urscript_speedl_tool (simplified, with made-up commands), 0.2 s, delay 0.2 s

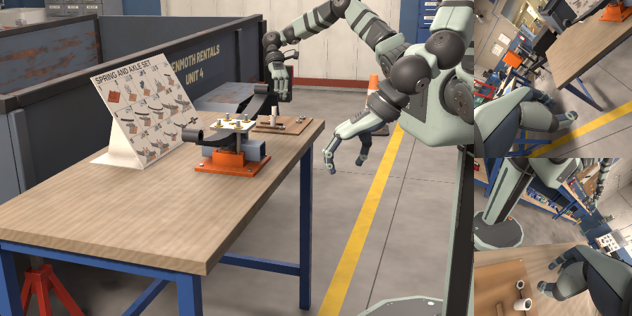R 140 463 1892, 1 100 -4, 13 -4 -99, 16, tips 13 20 104, 13 59 105, 5 37 62, -8 34 55. L 204 389 1022, 0 100 0, 100 0 -10, 40, tips 37 -22 103, 17 -75 105, 6 -75 107, -11 -74 102. Base. Camera 1388, -1 34 94, 100 3 0

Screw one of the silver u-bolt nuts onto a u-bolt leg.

right: speedl(in_tool([0.003, -0.009, 0.120, 0.00, 0.00, 0.00]), a=5)
right: rq_move(201)
right: set_thumb([0.000, 0.000, 0.000])
right: set_index([0.000, 0.000, 0.000])
right: set_middle([0.000, 0.000, 0.000])
right: set_ring([0.000, 0.000, 0.000])
left: speedl(in_tool([0.000, 0.000, 0.000, 0.00, 0.00, 0.00]), a=5)
left: rq_move(129)
left: set_thumb([0.000, 0.000, 0.000])
left: set_index([0.000, 0.000, 0.000])
left: set_middle([0.000, 0.000, 0.000])
left: set_ring([0.000, 0.000, 0.000])
set_base([0.000, 0.000, 0.00])
